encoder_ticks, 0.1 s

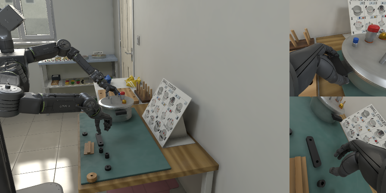R joints 104 96 -119 114 92 -40 -17, 423 -392 102, 1 0 -100, 86 51 1, 31, tips 12 18 105, 20 61 106, 5 61 105, -8 34 56, -17 33 50. L joints 103 26 -142 82 63 7 100, 614 59 92, -10 -64 -77, -99 16 0, 61, tips 12 -3 104, 18 -76 105, 4 -76 105, -11 -76 102, -23 -77 91. Torso joints 707. Base. Camera 184 -1386 624, 40 86 -33, 91 -42 0
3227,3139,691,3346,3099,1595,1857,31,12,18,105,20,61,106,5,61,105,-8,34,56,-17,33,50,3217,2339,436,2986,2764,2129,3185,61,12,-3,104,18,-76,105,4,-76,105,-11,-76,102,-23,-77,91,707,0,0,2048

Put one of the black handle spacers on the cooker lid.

3250,3192,638,3310,3155,1602,1733,31,12,18,105,20,61,106,5,61,105,-8,34,56,-18,32,49,3216,2337,435,2984,2764,2131,3186,45,12,-8,105,18,-73,106,4,-75,105,-10,-77,102,-23,-78,91,707,0,0,2048
